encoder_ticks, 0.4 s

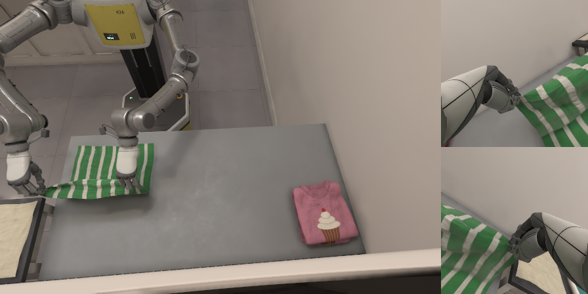R joints 93 48 -94 75 58 -41 69, 898 -194 1002, 26 6 -96, 97 1 26, 0, tips 18 48 131, 23 63 135, 6 61 135, -11 57 132. L joints 83 35 -51 51 -130 58 -144, 897 114 1004, 25 -5 -97, -97 -1 -25, 0, tips 19 -52 131, 24 -63 137, 5 -57 135, -11 -53 132. Torso joints 624. Base. Camera 1191 397 1844, -44 6 -89, 7 100 3
3105,2596,974,2899,2709,1578,2833,0,18,48,131,23,63,135,6,61,135,-11,57,132,2988,2442,1463,2628,573,2711,405,0,19,-52,131,24,-63,137,5,-57,135,-11,-53,132,624,0,0,2048

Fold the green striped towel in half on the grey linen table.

3113,2584,958,2874,2725,1592,2824,0,21,74,119,22,44,127,6,52,130,-11,57,132,2994,2432,1465,2602,574,2699,392,0,21,-76,118,21,-38,126,5,-49,131,-11,-53,132,625,0,0,2048
